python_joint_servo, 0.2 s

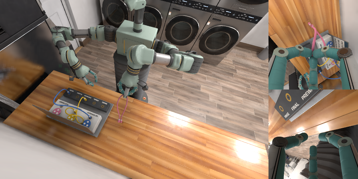R joints 95 64 -89 119 -90 76 6, 426 -196 111, 6 54 -84, -90 -33 -28, 28, tips 0 -22 146, 19 11 146, -19 11 147. L joints 123 29 -92 97 -112 105 45, 534 101 295, 37 -9 -93, 92 18 35, 4, tips 0 8 132, 9 -6 134, -10 -5 133. Torso joints 478. Base. Camera 832 208 866, -52 -11 -85, -32 94 8
right.servo_j([1.655, 1.125, -1.553, 2.085, -1.576, 1.332, 0.101])
right.gripper.move(0.028)
right.move_thumb(0.000, -0.022, 0.146)
right.move_index(0.019, 0.011, 0.146)
right.move_middle(-0.019, 0.011, 0.147)
left.servo_j([2.139, 0.509, -1.613, 1.690, -1.947, 1.836, 0.783])
left.gripper.move(0.004)
left.move_thumb(0.000, 0.008, 0.132)
left.move_index(0.009, -0.006, 0.134)
left.move_middle(-0.010, -0.005, 0.133)
torso.move(0.478)
base.move(0.000, 0.000, 0.000)

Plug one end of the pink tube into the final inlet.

right.move_thumb(0.000, -0.022, 0.147)
left.servo_j([2.135, 0.503, -1.574, 1.782, -1.941, 1.803, 0.792])
left.gripper.move(0.000)
left.move_thumb(0.000, 0.000, 0.127)
left.move_index(-0.003, 0.002, 0.124)
left.move_middle(0.003, 0.001, 0.124)
